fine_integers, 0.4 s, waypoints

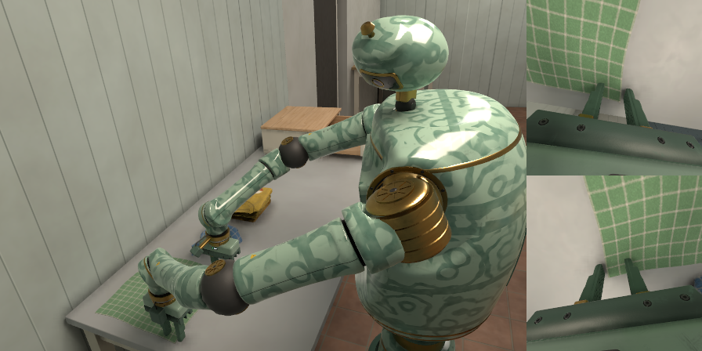R 550 -72 793, 3 0 -100, 99 -17 3, 34. L 587 169 794, 3 -1 -100, -98 19 -3, 33. Base. Camera 95 775 1558, 30 -85 -43, -95 -28 -9
54963,-7190,79305,23864,20198,376,3405,58744,16867,79379,-19893,24102,-460,3317,0,0,0

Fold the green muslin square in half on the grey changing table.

54905,-7181,78942,23788,20325,414,3431,58757,16902,78848,-19925,24110,-418,3317,-13,18,3
